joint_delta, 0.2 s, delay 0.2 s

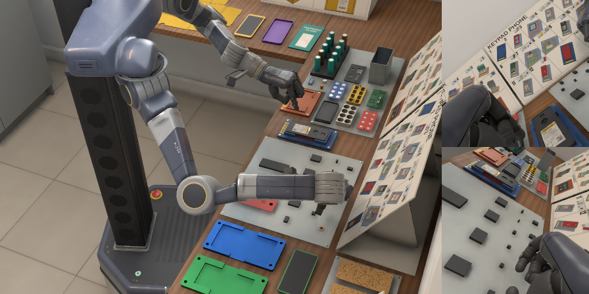R joints 50 59 -55 58 84 -94 -68, 525 -307 790, -13 7 -99, 37 93 2, 11, tips 18 29 107, 18 65 107, 7 44 75, -10 40 66, -21 39 60. L joints 64 43 -115 123 -16 -49 58, 449 33 835, 50 -23 -84, -76 35 -55, 0, tips 21 -44 81, 17 -48 125, 6 -44 74, -10 -40 66, -22 -38 59. Torso joints 479. Base. Camera 439 -1351 1992, -11 72 -69, 99 10 -6

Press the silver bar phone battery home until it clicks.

R488554525348501479386500t500501499i500500500m500500500r500500500l500500500 L513389460400316584561500t500500500i499500500m500500500r500500501l500500500
